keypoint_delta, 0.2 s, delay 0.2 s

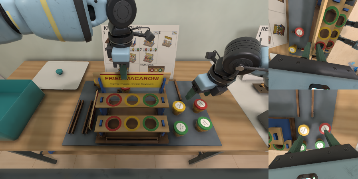R 256 374 285, -4 98 17, 97 0 25, 74. L -38 295 324, 0 100 0, 0 0 -100, 20. Base. Head 0 50. Camera 521, 0 77 64, 100 0 0

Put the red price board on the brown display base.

R500500500 L498439501507500496493500504 E500500
